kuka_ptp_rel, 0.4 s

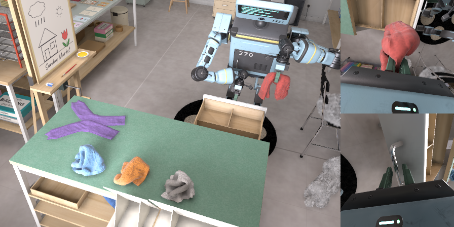R joints 79 16 -118 127 -3 -112 25, 308 -53 717, 71 -1 -70, 70 1 71, 28. L joints 130 40 -80 112 105 -103 -19, 445 163 1048, 1 1 -100, -100 7 -1, 10. Torso joints 387. Base. Camera 2123 35 2019, -75 -22 -63, -32 95 4

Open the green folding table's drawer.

R: PTP_REL {A1 -0.58, A2 0.99, A3 4.17, A4 3.73, A5 5.44, A6 -0.85, A7 -1.03}
R: GRIP(32.9)
L: GRIP(5.5)
